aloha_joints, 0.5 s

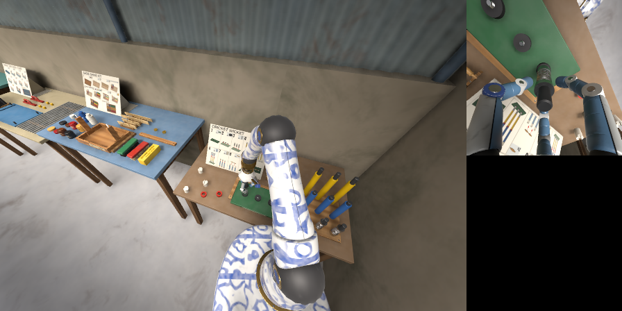R joints -10 48 2 107 -2 26 -80, 493 90 123, -1 0 -100, -7 100 0, 44, tips 0 -30 146, 26 15 147, -26 15 146. Torso joints 575. Base. Camera 18 153 917, 66 2 -75, 2 -100 0
[-0.176, 0.843, 0.033, 1.862, -0.043, 0.452, -1.403, 0.31, 0.000, -0.030, 0.146, 0.026, 0.015, 0.147, -0.026, 0.015, 0.146, 0.575, 0.000, 0.000, 0.000]

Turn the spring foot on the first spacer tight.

[0.006, 0.867, 0.262, 1.858, -0.423, 0.488, -2.193, 0.30, 0.000, -0.030, 0.146, 0.026, 0.015, 0.146, -0.026, 0.014, 0.146, 0.576, 0.000, 0.000, 0.000]
